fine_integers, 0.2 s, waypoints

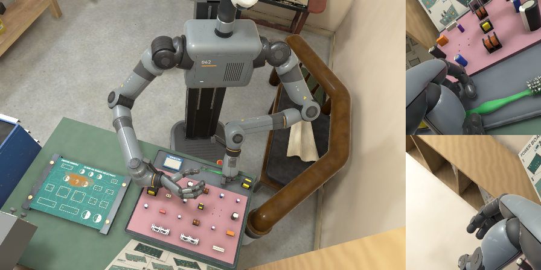R 526 -125 231, -26 96 12, 96 24 18, 36, tips 17 21 124, 26 72 125, 6 73 125, -15 73 121. L 443 17 8, 0 0 -100, -99 14 0, 13, tips 18 -26 107, 26 -67 109, 6 -44 75, -13 -40 67. Base. Camera 863 -225 1164, -48 13 -87, 11 99 8
52583,-12540,23081,-8381,-13275,-11981,3570,1698,2057,12385,2582,7227,12511,560,7327,12488,-1493,7325,12117,44260,1713,822,20624,-23683,74,1313,1759,-2612,10679,2583,-6748,10905,560,-4402,7491,-1311,-4036,6699,0,0,0

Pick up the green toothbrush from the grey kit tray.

52636,-12522,23064,-8385,-13268,-11976,3588,1706,2028,12388,2568,7250,12514,560,7292,12512,-1519,7311,12119,44501,1611,661,20605,-23706,59,1366,1744,-2554,10743,2566,-6685,10926,560,-4358,7494,-1313,-3993,6690,11,1,2
